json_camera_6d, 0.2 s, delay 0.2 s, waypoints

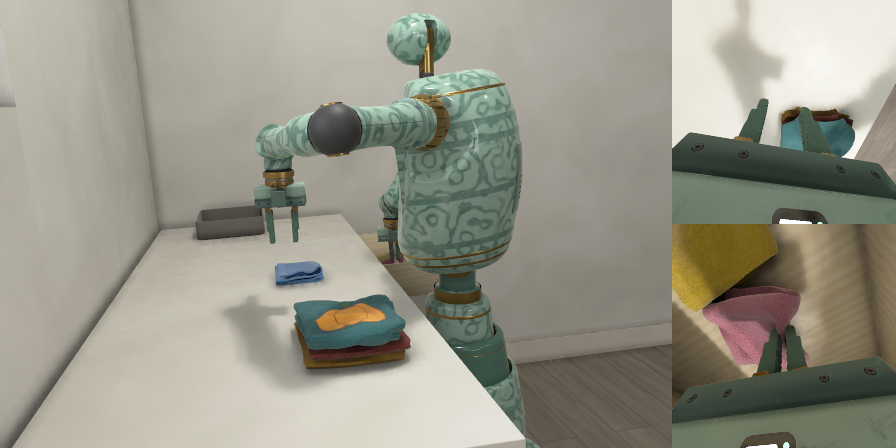R 211 126 2051, 8 97 22, 99 -5 -13, 8. L -118 30 1300, 6 97 21, 100 -6 -2, 41. Base. Camera 1282, -6 -97 -22
{"right": {"position": [0.211, 0.126, 2.051], "rotation": [0.114, -0.232, 0.966, 0.990, -0.054, -0.129], "gripper": 0.008}, "left": {"position": [-0.118, 0.030, 1.300], "rotation": [0.009, -0.215, 0.977, 0.998, -0.059, -0.023], "gripper": 0.041}, "base": [0.000, 0.000, 0.000]}

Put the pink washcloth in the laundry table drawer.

{"right": {"position": [0.199, 0.088, 2.042], "rotation": [0.017, -0.225, 0.974, 0.996, -0.077, -0.035], "gripper": 0.005}, "left": {"position": [-0.118, 0.030, 1.300], "rotation": [0.009, -0.215, 0.977, 0.998, -0.059, -0.023], "gripper": 0.041}, "base": [0.000, 0.000, 0.000]}
